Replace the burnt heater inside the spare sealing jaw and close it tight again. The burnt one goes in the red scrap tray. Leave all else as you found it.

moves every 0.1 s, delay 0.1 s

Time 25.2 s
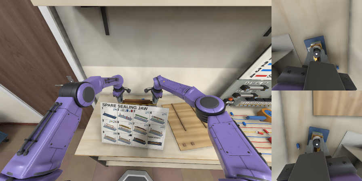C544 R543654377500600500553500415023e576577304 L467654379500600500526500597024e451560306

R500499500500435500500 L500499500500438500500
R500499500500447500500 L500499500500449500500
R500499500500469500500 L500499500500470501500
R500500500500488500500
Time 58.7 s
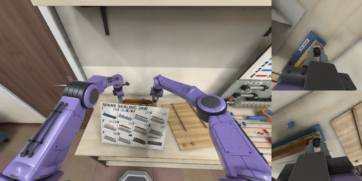C544 R543653377500600500597500477038e577576303 L468653378500600500454500589033e455559305

hold
R500500500
R500501500500504500500 L500500500500504500500
R500503500500511500500 L500502500500510500500
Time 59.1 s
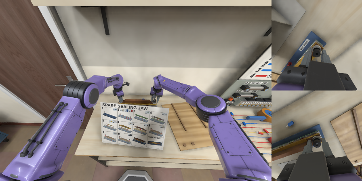C544 R543653377500600500597500475034e577576303 L468653378500600500456500590035e455559305

R500504500500517500500 L500504500500516500500
R500505500500520500500 L500505500500519500500
R500505500500520500500 L500505500500520500500e493504502
R500505499500520500500 L499505500500520500500
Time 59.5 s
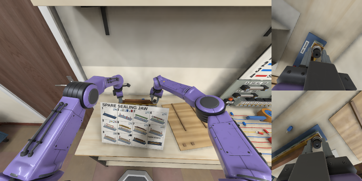C544 R543655377500600500589500455034e576577304 L467655378500600500475500597035e453560306

R500504499500516500500 L500504500500516500500
L500502500500510500500
hold
hold
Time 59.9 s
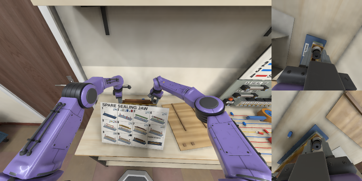C544 R543656377500600500582500443034e576578304 L468656378500600500490500599035e452561306

hold
R500500500500500500481 L500500500500500500481
hold
hold
